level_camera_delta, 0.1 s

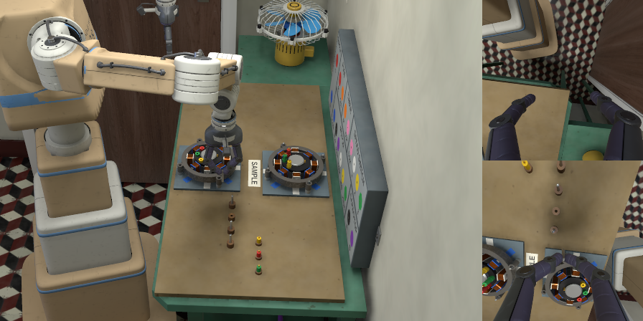R -13 1110 1217, 0 100 0, -100 0 -7, 1, tips 0 -7 147, 0 10 146. L -195 1063 1733, 0 100 0, -15 0 99, 89, tips 0 53 146, 0 -52 147. Base. Camera 2049, 2 66 75, 100 -3 0

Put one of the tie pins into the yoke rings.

R491505530500485500499t500505497i500491497 L500500500500500500499t500501500i500500500 B500500500
